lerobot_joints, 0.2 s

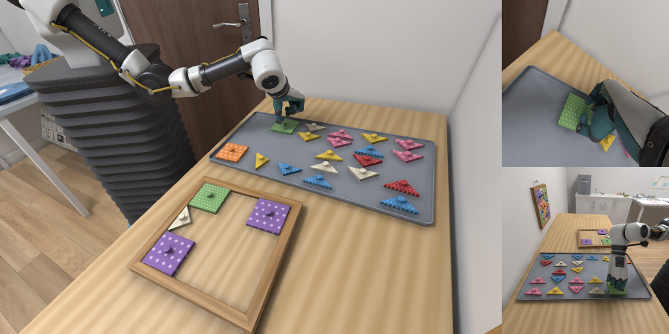R joints 37 2 71 30 -82 -52, 592 -159 32, 0 0 -100, 60 80 0, 10, tips 18 29 106, 18 65 107, 6 43 74, -10 40 66, -21 39 59. Torso joints 335. Base. Camera 527 -853 440, -8 76 -65, 99 1 -11
{"j1.pos": 36.7, "j2.pos": 1.7, "j3.pos": 71.0, "j4.pos": 30.5, "j5.pos": -82.4, "j6.pos": -51.9, "grip.pos": 10, "thumb_x.pos": 17.6, "thumb_y.pos": 29.3, "thumb_z.pos": 106.0, "index_x.pos": 17.6, "index_y.pos": 64.7, "index_z.pos": 107.4, "middle_x.pos": 6.3, "middle_y.pos": 43.3, "middle_z.pos": 74.0, "ring_x.pos": -9.5, "ring_y.pos": 40.4, "ring_z.pos": 65.6, "little_x.pos": -21.1, "little_y.pos": 39.3, "little_z.pos": 59.2, "t1.pos": 334.6, "forward.pos": 0.0, "left.pos": 0.0, "turn_left.pos": 0.0}

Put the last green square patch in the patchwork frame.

{"j1.pos": 36.4, "j2.pos": 1.7, "j3.pos": 68.8, "j4.pos": 30.8, "j5.pos": -80.3, "j6.pos": -53.2, "grip.pos": 10, "thumb_x.pos": 17.6, "thumb_y.pos": 29.4, "thumb_z.pos": 106.0, "index_x.pos": 17.3, "index_y.pos": 64.6, "index_z.pos": 107.3, "middle_x.pos": 6.3, "middle_y.pos": 44.0, "middle_z.pos": 74.2, "ring_x.pos": -9.6, "ring_y.pos": 40.5, "ring_z.pos": 64.9, "little_x.pos": -20.9, "little_y.pos": 39.2, "little_z.pos": 59.2, "t1.pos": 334.6, "forward.pos": 0.0, "left.pos": 0.0, "turn_left.pos": 0.0}
